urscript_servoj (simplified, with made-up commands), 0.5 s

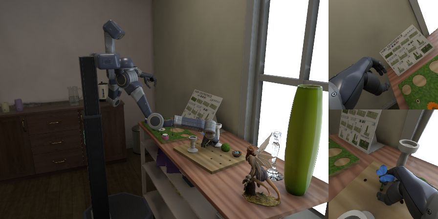R joints 49 43 -33 42 69 -78 -47, 534 -339 38, -18 48 -86, 94 35 0, 28, tips 15 25 124, 24 68 125, 6 68 125, -10 40 66, -21 39 60. L joints 83 38 -47 135 56 -92 3, 402 300 334, 34 -4 -94, -93 11 -34, 28, tips 15 -26 124, 23 -68 125, 6 -69 125, -10 -41 66, -21 -39 59. Torso joints 652. Base. Camera -207 -1559 638, 35 90 -25, 93 -36 -2
right: servoj([0.8469, 0.7454, -0.5709, 0.7333, 1.2100, -1.3555, -0.8153])
right: rq_move(180)
right: set_thumb([0.015, 0.025, 0.124])
right: set_index([0.024, 0.068, 0.125])
right: set_middle([0.006, 0.068, 0.125])
right: set_ring([-0.010, 0.040, 0.066])
right: set_little([-0.021, 0.039, 0.060])
left: servoj([1.4520, 0.6717, -0.8118, 2.3522, 0.9695, -1.6040, 0.0539])
left: rq_move(181)
left: set_thumb([0.015, -0.026, 0.124])
left: set_index([0.023, -0.068, 0.125])
left: set_middle([0.006, -0.069, 0.125])
left: set_ring([-0.010, -0.041, 0.066])
left: set_little([-0.021, -0.039, 0.059])
set_torso([0.652])
set_base([0.000, 0.000, 0.0000])

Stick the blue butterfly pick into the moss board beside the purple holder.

right: rq_move(209)
right: set_thumb([0.015, 0.030, 0.124])
right: set_index([0.024, 0.062, 0.125])
right: set_middle([0.006, 0.060, 0.125])
right: set_ring([-0.010, 0.041, 0.066])
right: set_little([-0.021, 0.039, 0.059])
left: rq_move(180)
left: set_thumb([0.015, -0.025, 0.124])
left: set_ring([-0.010, -0.041, 0.065])
